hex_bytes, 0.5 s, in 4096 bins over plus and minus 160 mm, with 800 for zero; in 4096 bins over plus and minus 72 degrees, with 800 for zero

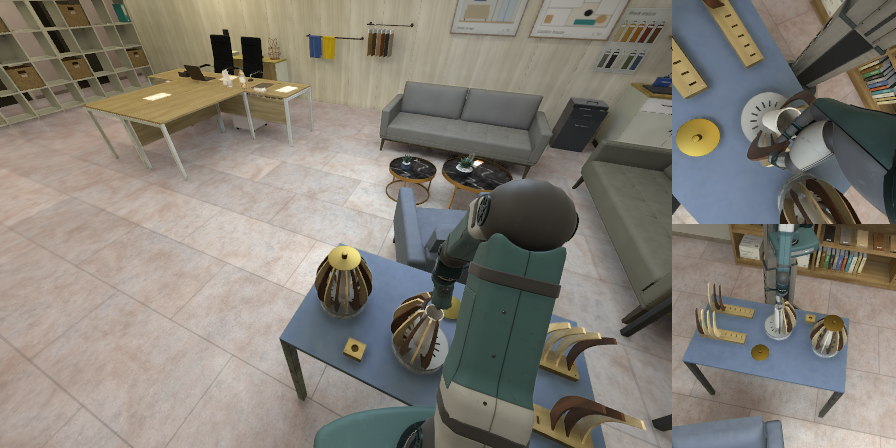R 325 732 479, 11 80 59, -14 60 -79, 4, tips 15 31 124, 16 61 126, 5 40 64. Base. Camera 1820, 0 66 75, 100 0 0

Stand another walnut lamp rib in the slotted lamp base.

7FE82C826800800800FFF800800800800800800800800800800800800
